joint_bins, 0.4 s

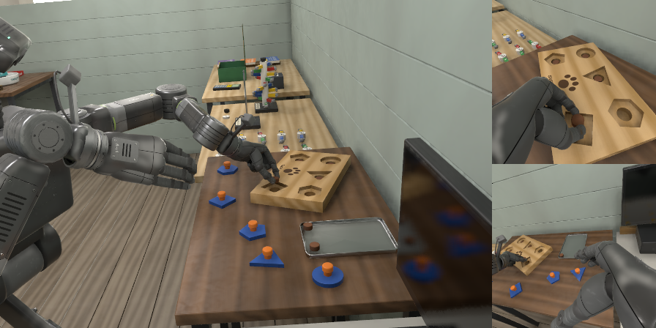R joints 81 33 -34 112 -96 79 -109, 461 -20 1096, -24 73 -64, 96 29 -2, 96, tips 15 -12 123, 21 106 124, 4 106 125, -13 107 122, -28 104 102. L joints 99 73 -94 119 39 -92 146, 520 426 880, 56 -3 -83, -5 -100 0, 8, tips 15 -31 125, 16 -63 126, 6 -44 68, -10 -41 60, -22 -40 54. Torso joints 188. Camera 878 -621 1377, -36 85 -38, 93 35 -8

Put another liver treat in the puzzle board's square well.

128 128 128 128 128 128 128 255 128 128 128 128 128 128 128 128 128 128 128 128 128 128 128 119 127 125 128 121 132 136 0 128 128 128 128 128 128 128 128 128 128 128 128 128 128 128 128
